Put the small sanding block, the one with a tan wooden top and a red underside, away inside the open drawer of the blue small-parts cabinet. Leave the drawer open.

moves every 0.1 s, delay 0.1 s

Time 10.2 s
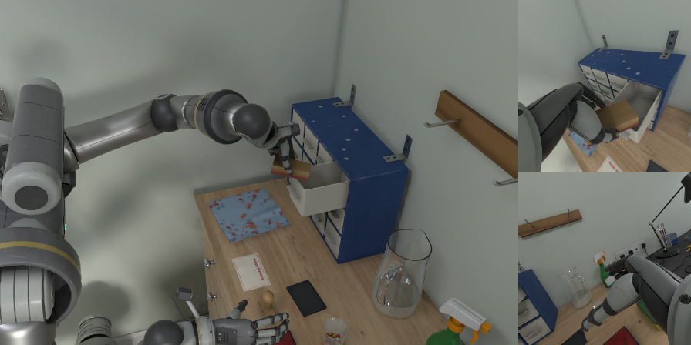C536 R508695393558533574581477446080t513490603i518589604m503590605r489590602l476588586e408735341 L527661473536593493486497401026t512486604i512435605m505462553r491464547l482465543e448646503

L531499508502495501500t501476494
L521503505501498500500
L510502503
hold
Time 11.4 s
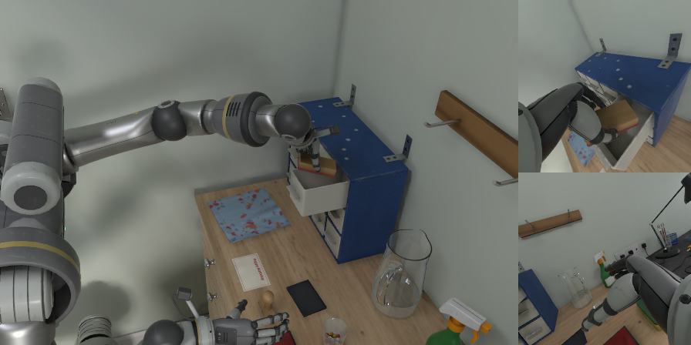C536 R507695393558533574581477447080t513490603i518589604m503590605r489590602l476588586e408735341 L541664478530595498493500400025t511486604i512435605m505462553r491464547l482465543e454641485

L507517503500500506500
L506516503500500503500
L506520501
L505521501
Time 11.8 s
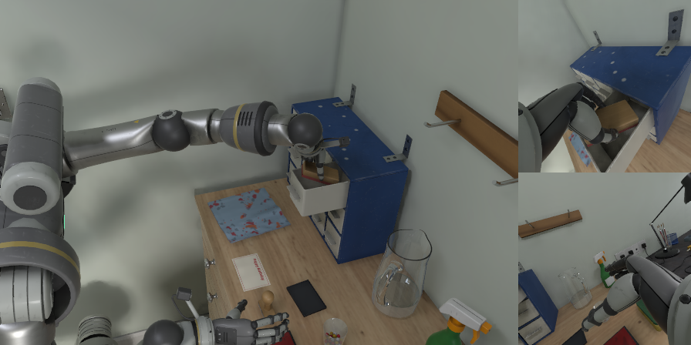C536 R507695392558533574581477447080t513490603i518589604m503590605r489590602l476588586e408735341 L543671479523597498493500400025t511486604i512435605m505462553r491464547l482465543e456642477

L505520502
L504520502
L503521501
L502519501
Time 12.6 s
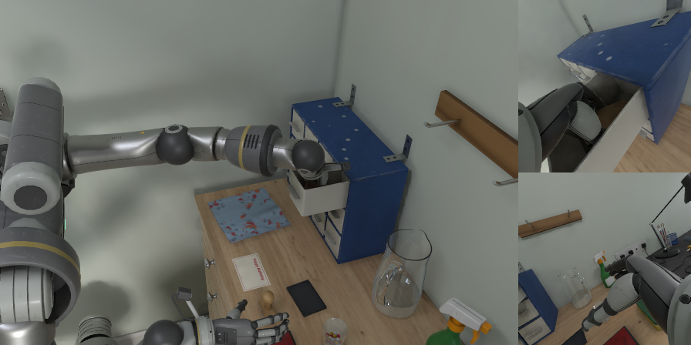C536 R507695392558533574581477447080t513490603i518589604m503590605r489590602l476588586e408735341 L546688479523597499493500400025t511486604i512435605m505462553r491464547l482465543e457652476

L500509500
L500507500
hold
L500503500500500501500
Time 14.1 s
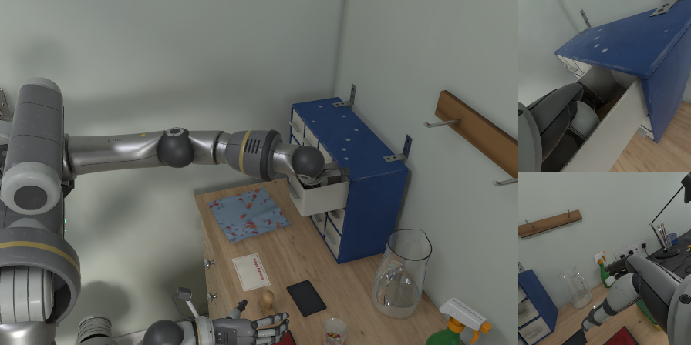C536 R507695392558533574581477447080t513490603i518589604m503590605r489590602l476588586e408735341 L546691480522597499493500400029t511489604i512432605m505462553r491464547l482465543e457654476

L500495500t500503500i500499500
L500490499i500501500
L499482499
L499475499t501502500
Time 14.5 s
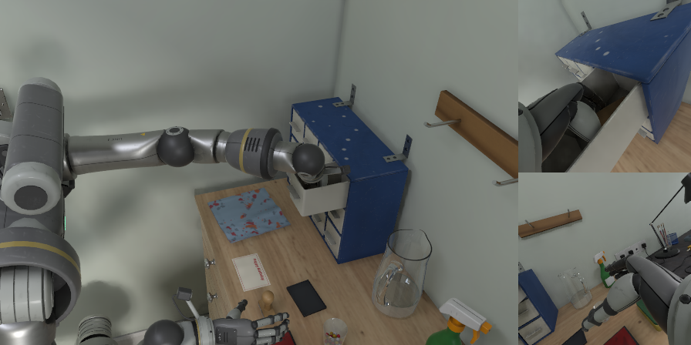C536 R507695392558533574581477447080t513490603i518589604m503590605r489590602l476588586e408735341 L546689480523597499493500400033t511491604i512430605m505462553r491464547l482465543e457653476

L499470499
L498469499
L497468498
L495468498m500500501r500501501l500500501
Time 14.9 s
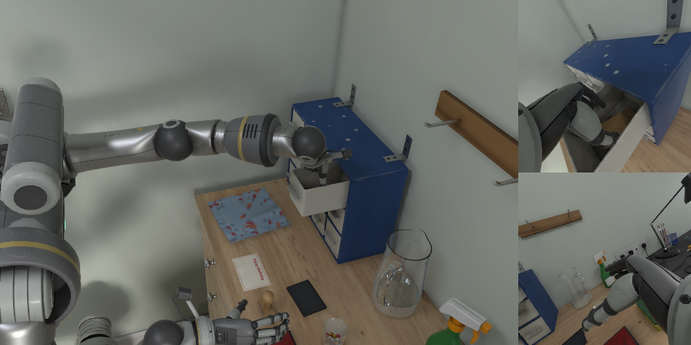C536 R507695392558533574581477447080t513490603i518589604m503590605r489590602l476588586e408735341 L546679480523597499493500400033t511491604i512430605m505462553r491464547l482465543e457647474

L491471497500501498500t500499500m500501505r500502503e495482519
L487476497499502494500m500502506r500501505l501502504e491485539
R500500501499500500500 L483480498499503493500t501498500m500501506l500501503
L481481495499503492500m500500505r500500502l501501504
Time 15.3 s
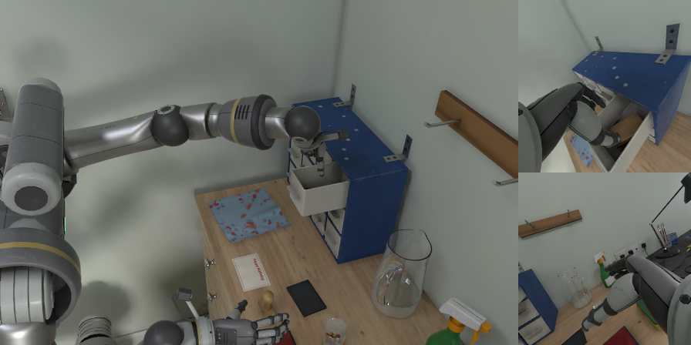C536 R507695392558533574581477447080t513490603i518589604m503590605r489590602l476588586e408735341 L543666478525597498492500400033t512493604i512430605m505463555r491466549l481465544e454640481

L475488492498504490500r500500502l500501503
R500500500 L469493491498505489500
L465496491498505489500m500500501r500500502e482503542
L464498489498505489500r500500502l501500501e483503536
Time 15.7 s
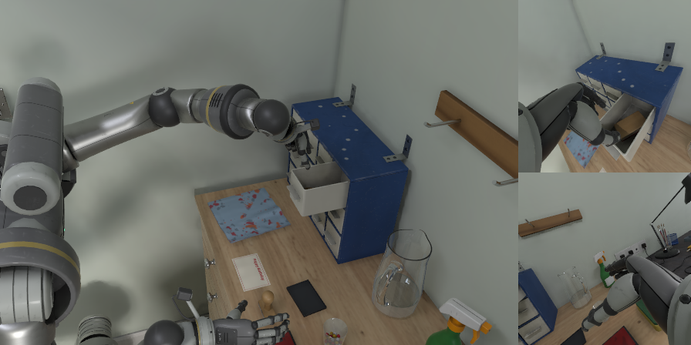C536 R508695392558533574581476447080t513490603i518589604m503590605r489590602l476588586e408735341 L534659475538592495487500401032t512491604i512430605m505464561r491466553l482467548e448639499

L469500490498504490500e485504528
L479501494498503493500
L489500497
L496501498500501499500
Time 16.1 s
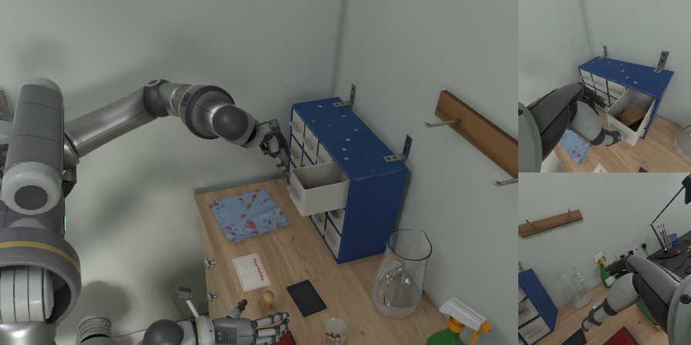C536 R507695393558533574581476447080t513490603i518589604m503590605r489590602l476588586e408735341 L520658471553584489480500402032t513491604i512430605m505464562r491466555l482467550e442640511

hold
hold
hold
hold
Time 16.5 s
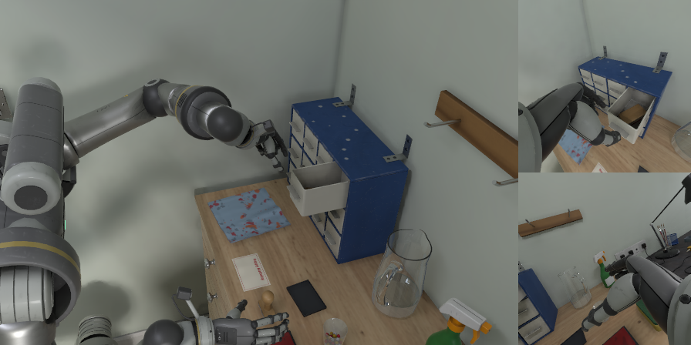C536 R507695393558533574581476447080t513490603i518589604m503590605r489590602l476588586e408735341 L519658471554584489479500402032t513491604i512430605m505464562r491466555l482467550e441640512

L500500500
hold
hold
hold
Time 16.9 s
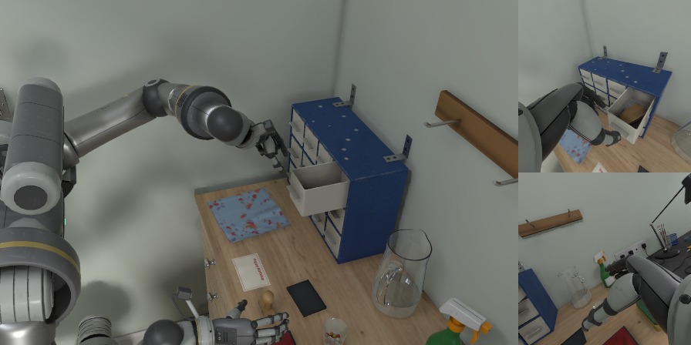C536 R507695393558533574581476447080t513490603i518589604m503590605r489590602l476588586e408735341 L519658471553584489479500402032t513491604i512430605m505464562r491466555l482467550e442640512

hold
hold
hold
hold
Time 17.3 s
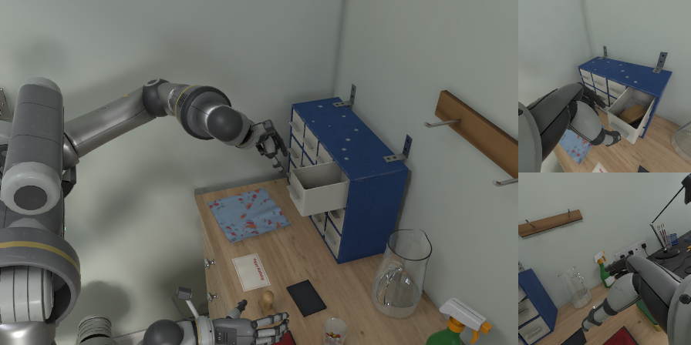C536 R507695392558533574581476447080t513490603i518589604m503590605r489590602l476588586e408735341 L518658471553584489479500402032t513491604i512430605m505464562r491466555l482467550e442640512

done
